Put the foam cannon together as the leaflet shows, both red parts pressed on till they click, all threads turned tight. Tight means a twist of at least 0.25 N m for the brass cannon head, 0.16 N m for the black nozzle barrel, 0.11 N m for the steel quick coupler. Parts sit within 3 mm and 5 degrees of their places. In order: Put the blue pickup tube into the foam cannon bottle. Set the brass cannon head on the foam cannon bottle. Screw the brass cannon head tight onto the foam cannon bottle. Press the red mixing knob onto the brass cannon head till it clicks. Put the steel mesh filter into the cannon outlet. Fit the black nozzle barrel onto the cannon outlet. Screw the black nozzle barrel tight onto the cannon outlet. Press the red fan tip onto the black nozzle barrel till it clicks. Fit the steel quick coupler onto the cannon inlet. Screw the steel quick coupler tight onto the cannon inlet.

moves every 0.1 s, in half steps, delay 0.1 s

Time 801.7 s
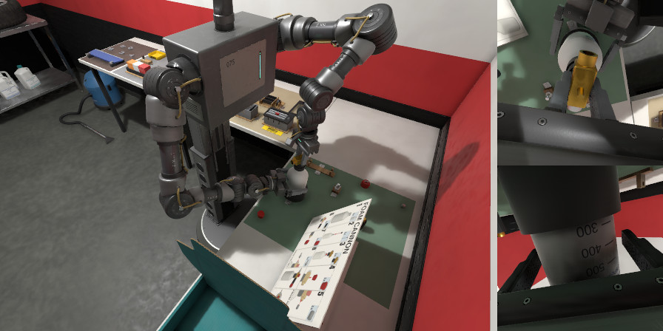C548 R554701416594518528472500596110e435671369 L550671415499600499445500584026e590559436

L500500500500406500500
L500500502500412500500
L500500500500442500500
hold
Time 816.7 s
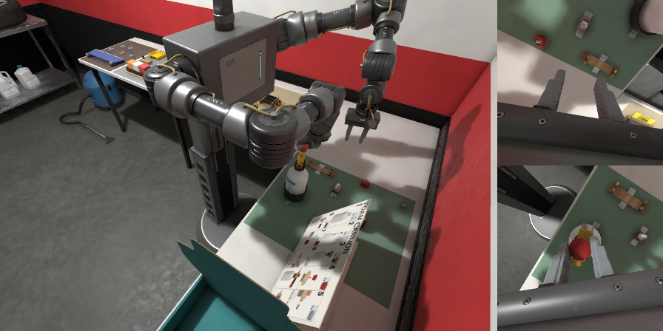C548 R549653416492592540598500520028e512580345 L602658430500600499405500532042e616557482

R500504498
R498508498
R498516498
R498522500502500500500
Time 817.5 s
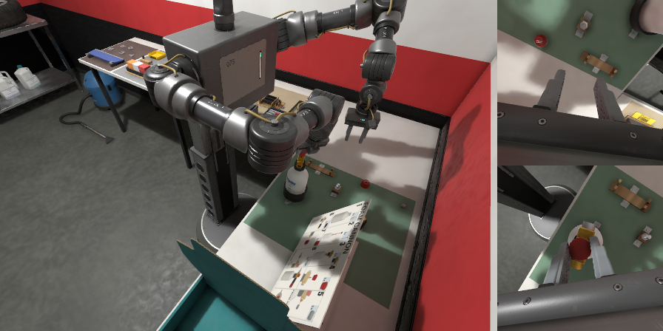C548 R549660416492591540598500520028e512585345 L602658430500600499405500532042e616557482

R500520500
R500520500
R500518498
R498522498
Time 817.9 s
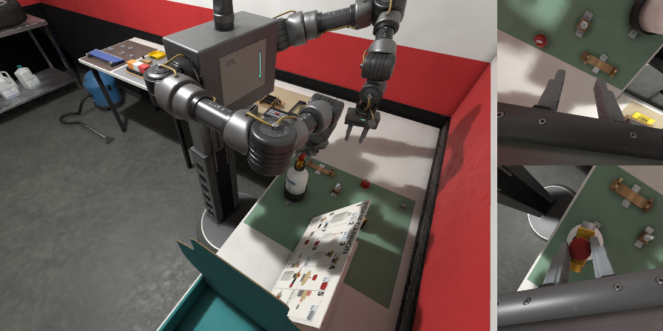C548 R549662416492591541598500520028e512587345 L602658431500600499405500532042e616557482

R498526498
hold
R500522496
R498518496
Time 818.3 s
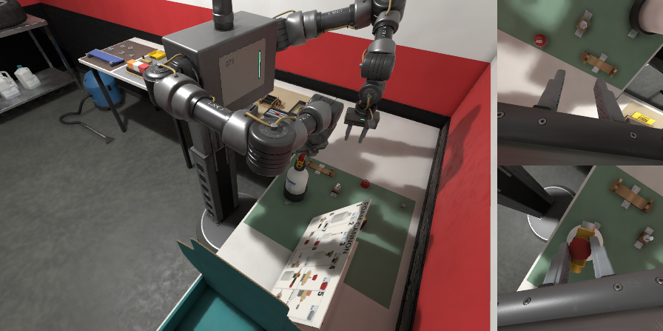C548 R549662416492591541598499520028e511587345 L602658431500600499405500532042e616557482

R498510496
R498502496
R500496498
R498494498
R498492500
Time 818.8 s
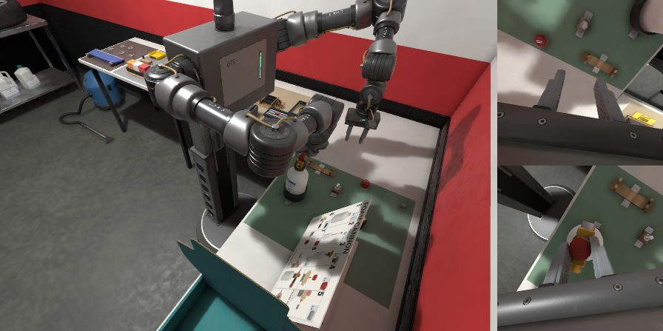C548 R549662416492591541598500520028e511587345 L603658430500600499405500532042e616557482

hold
hold
hold
hold
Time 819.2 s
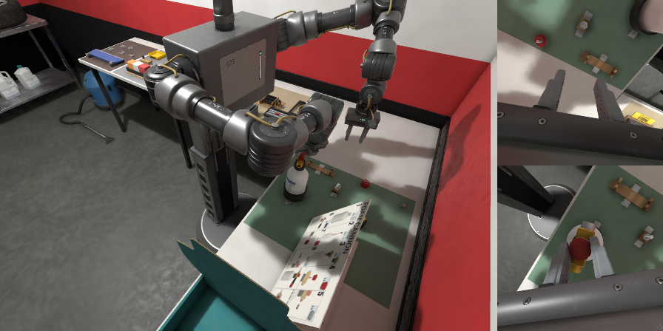C548 R549661416492591540598500520028e512586345 L602658430500600499405500532042e616557482

R500500500
R500502500500500500514
R498502500
hold
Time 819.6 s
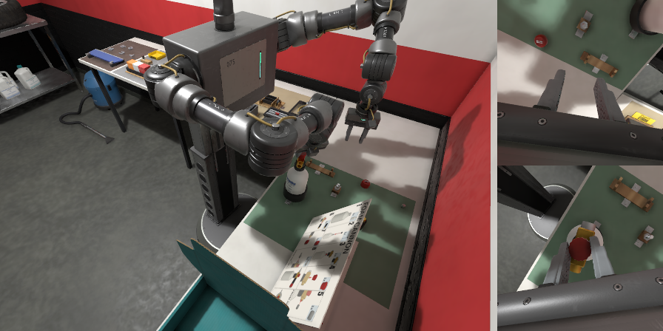C548 R549662416492591540598500520041e512587345 L602658430500600499405500532042e616557482

hold
hold
R500494496
R501484492e496480496
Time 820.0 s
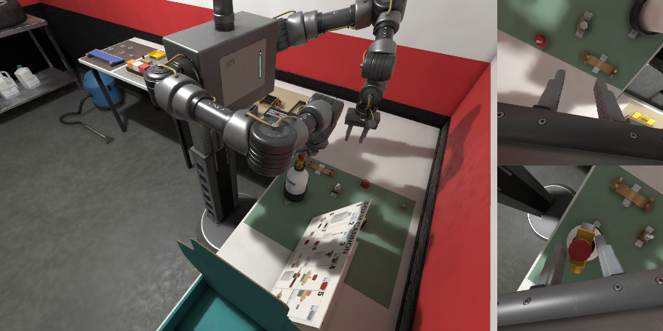C548 R549661415492591540598500520042e512586345 L602658430500600499405500532042e616557482

R503468486
R503456482
R504450478
R504452478
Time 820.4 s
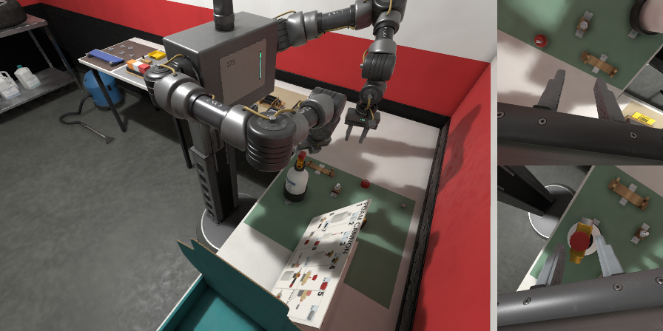C548 R550655413492591540598500520042e511582344 L602658430500600499405500532042e616557482

R503462482
R503474488
R500488496
hold
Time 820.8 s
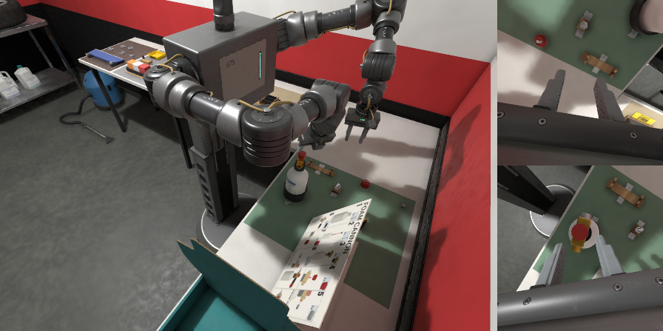C548 R550648409492591540598500520042e509576342 L602658430500600499405500532042e616557482

hold
hold
B501500506
B502500516
R500500500 B503500528
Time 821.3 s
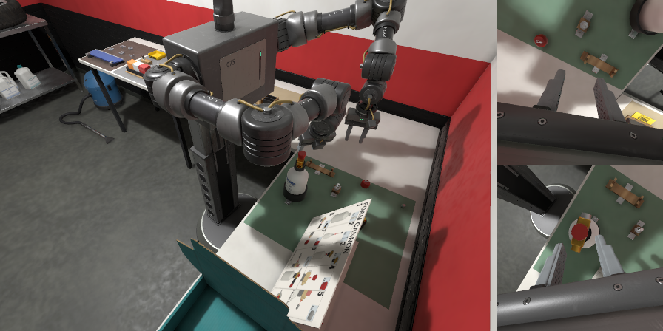C548 R551648410492591540598500520042e509576342 L602658431500600499405500532042e616557482

L502502504 B504500539
R504500504 B506500550
B507500558
L502500502 B507500566
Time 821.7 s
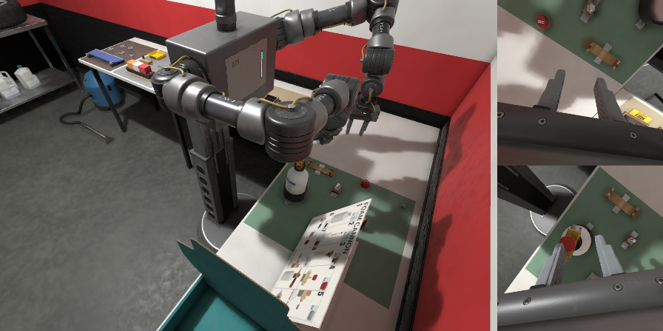C548 R559648419487591539595500532042e529576348 L608658446500600499402500520042e614557502

B508501572
R498500502 L498498502500498500500 B509501578
B510501581
L500500504 B509501583
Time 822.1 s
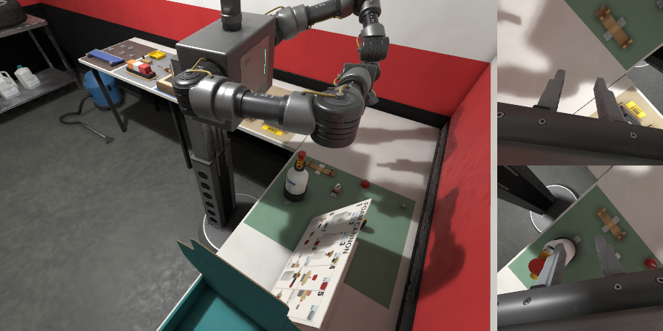C548 R569648434480591536587500549042e550576357 L611658470500600499400500501042e609557523

B509501583
B509501581
B509501577
B508501572
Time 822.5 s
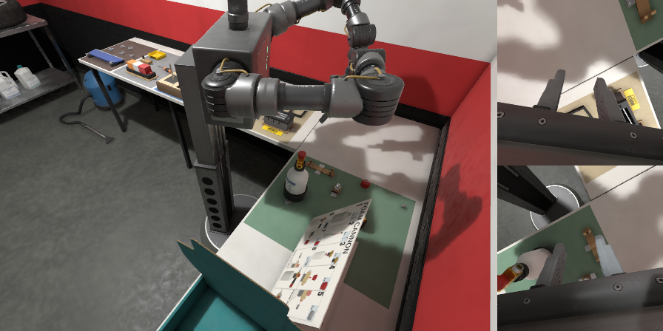C548 R577648456472591530573500568042e577576377 L610658501500600499403500477042e595557552

B507501564
B507501557
L500500496 B506500548
B504500537
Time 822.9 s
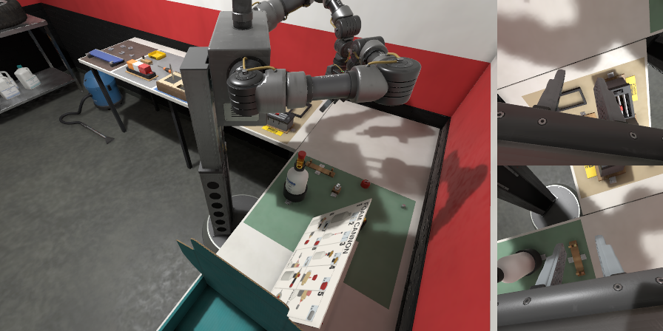C548 R580648475467591524558500581042e595576397 L603658526500600499409500459042e579557573

R500498496 B503500527
L498498496 B502500516
L500498494500502500500
R500500496
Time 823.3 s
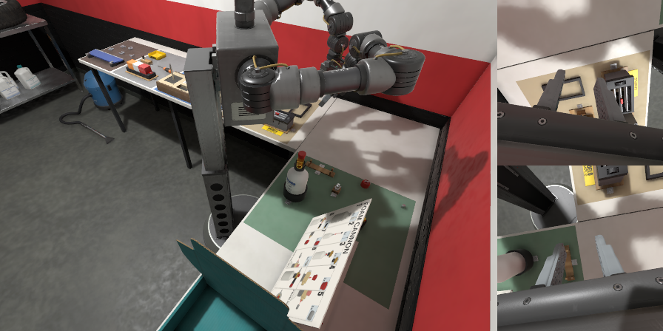C548 R580648483465591521551500586042e601576407 L599658536500600499413500451042e571557580

hold
hold
hold
hold
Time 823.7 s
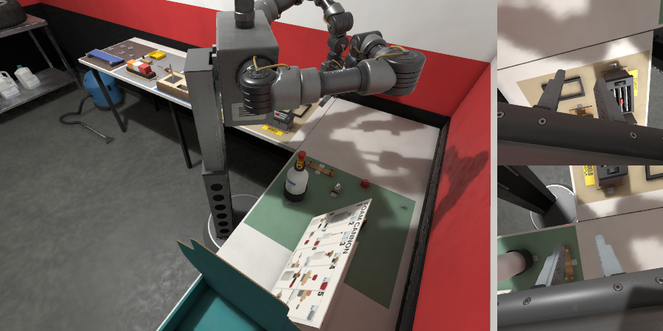C548 R580648482465591521551500586042e601576406 L599658535500600499412500452042e571557580

R509506491496508500494 L493502485494502500506
R520516478492518499500 L487504463484506497500
R540530455486534499500 L476510430470512496500
R555540438480550498500 L466512405458516495500
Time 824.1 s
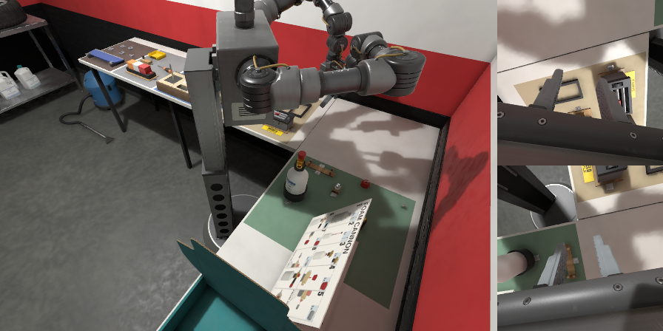C548 R582649481466592521556502583036e602576405 L598659532501600494412498453048e570558581

R568548425476562496500e500500448 L457514384448520494500
R573552422476566496500e498498450 L452514374441524491500
R577554418476568494500e498506450 L449512369439526491500
R577556418478570494500 L449510369438526493500
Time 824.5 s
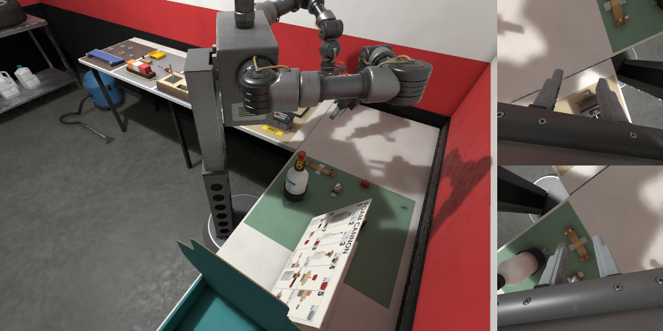C548 R596660465477596518587512549036e602579393 L589662507502590457405488471048e568574590

R577556418480570494500 L449510369438526493500
R577556416483570493500 L448510371438526493500e502608496
R577554416485572491500 L446508373438526495500e506612480
R575554418489572491500 L444506377440526495500e507616466
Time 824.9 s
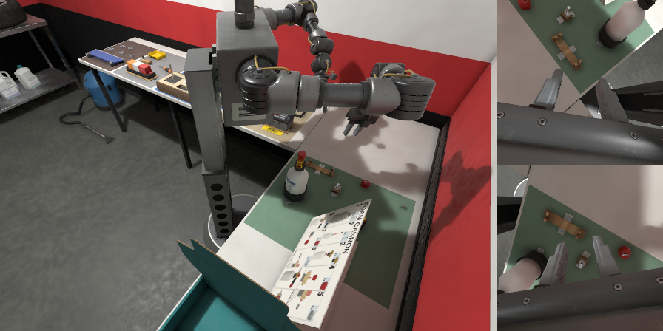C548 R612671448489599513599511500036e601585383 L578664481494566425401485494048e569595589

R575554418491572491500 L442508377440526495500e506628450
R575554418491572489500 L444508379442524495500e507622436
R575552418493570489500 L444508381446522496500
R575554420495570488500 L444508381448520496500
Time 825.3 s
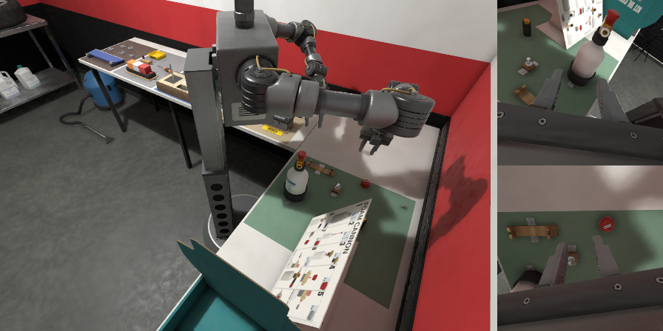C548 R625681434499600509590505456036e599590377 L568665460482537409402489514048e570613580

R577554418499572486500 L445508385454518496500
R577552418501572486500 L447508389462514499500
R575552418503572486500 L458504402474508500500
R575552420503570484500 L467504417484504499500
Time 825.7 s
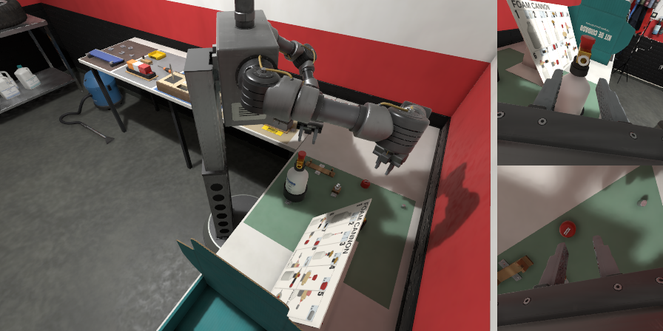C548 R642693415512599505552497415036e596601370 L556667435470505405405498530048e569637557

R575552422505568482500 L479502444492502499500
R572554426507566483500 L487502467
R561554441507554487500 L495500486
R550552458505538490500
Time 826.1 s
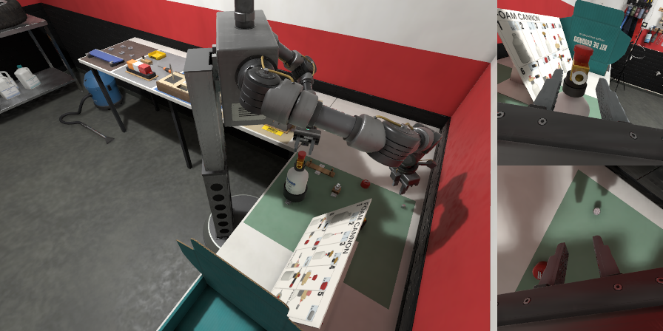C548 R655703400523597500512497401036e594608369 L552668424469500405405500531048e569641550

R534542479503522492500
R518528496
R508514503
R502504504
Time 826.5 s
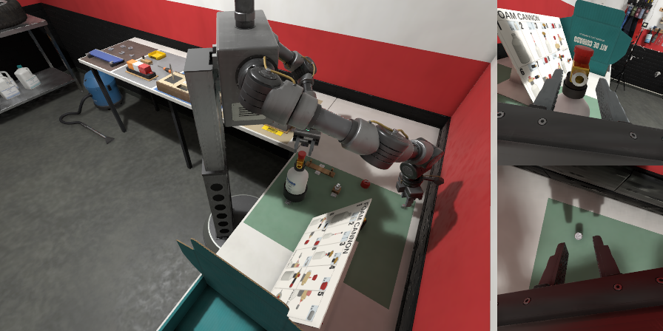C548 R663712394527596498493499400036e594616376 L552668424469500405405500531048e569641549

hold
hold
hold
R502506502502500500490
